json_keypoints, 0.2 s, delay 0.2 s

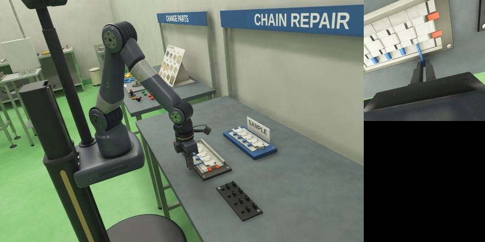R 306 -296 31, 0 -1 -100, 0 -100 1, 10. Base. Camera 58 -1118 614, 26 87 -41, 92 -35 -15
{"arm": {"points": [306.2, -295.3, 151.5, 306.2, -281.1, 31.4, 306.2, -310.8, 31.6]}, "base": [0.0, 0.0, 0.000]}

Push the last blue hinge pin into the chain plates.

{"arm": {"points": [330.2, -295.6, 151.3, 330.3, -286.3, 31.3, 330.3, -306.3, 31.4]}, "base": [-0.1, 0.2, 0.000]}
